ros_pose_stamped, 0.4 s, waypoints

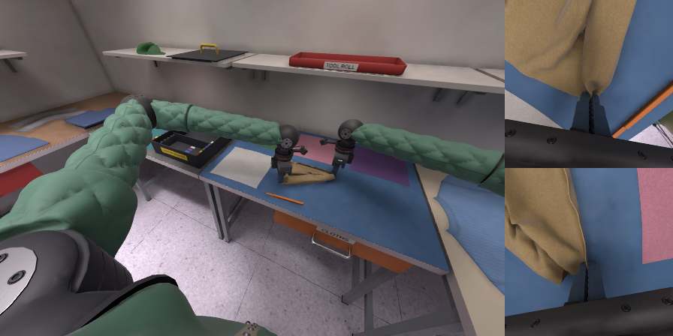R 801 -71 773, -7 0 -100, 100 -7 -6, 2. L 660 137 780, 0 0 -100, -88 -47 0, 3. Base. Camera 141 35 1294, 69 31 -66, 41 -91 0
right_pose: {position: {x: 0.8008, y: -0.0711, z: 0.7733}, orientation: {x: -0.732, y: -0.681, z: 0.024, w: 0.022}}
right_gripper: {position: 0.0019}
left_pose: {position: {x: 0.6600, y: 0.1372, z: 0.7800}, orientation: {x: 0.857, y: -0.516, z: 0.000, w: 0.002}}
left_gripper: {position: 0.0029}
base: {forward: 0.0000, left: 0.0000, turn_left: 0.000}

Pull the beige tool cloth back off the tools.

right_pose: {position: {x: 0.8009, y: -0.0706, z: 0.7764}, orientation: {x: -0.731, y: -0.681, z: 0.025, w: 0.024}}
right_gripper: {position: 0.0000}
left_pose: {position: {x: 0.6542, y: 0.1343, z: 0.7950}, orientation: {x: 0.857, y: -0.516, z: 0.000, w: 0.002}}
left_gripper: {position: 0.0058}
